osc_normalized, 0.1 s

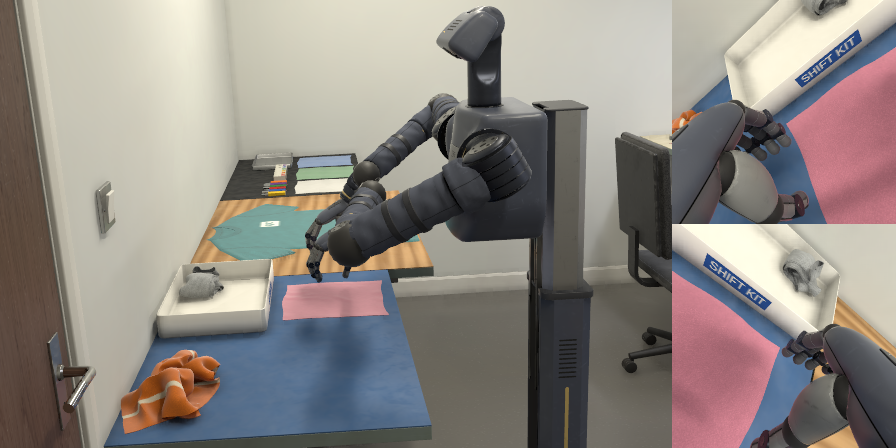R 397 -386 108, 0 0 -100, 100 0 0, 89, tips 15 -5 125, 21 99 126, 4 99 125, -13 100 121, -27 97 106. L 396 -171 107, 0 0 -100, -100 0 0, 48, tips 15 -15 124, 21 -78 125, 4 -79 125, -13 -79 122, -27 -81 109. Base. Camera 372 1731 748, 0 -97 -26, -100 1 -6

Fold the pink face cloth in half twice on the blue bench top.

[-0.002, -0.003, -0.069, 0.003, -0.007, 0.000, -0.41, 0.000, 0.013, 0.000, 0.000, -0.015, 0.000, 0.000, -0.014, 0.000, 0.000, -0.015, 0.000, 0.000, 0.000, 0.000, 0.002, -0.001, -0.066, -0.002, -0.010, -0.001, -0.21, 0.000, 0.000, 0.000, 0.000, 0.000, 0.000, 0.000, 0.000, 0.000, 0.000, 0.000, 0.000, 0.000, 0.000, 0.000, 0.000, 0.000, 0.000]
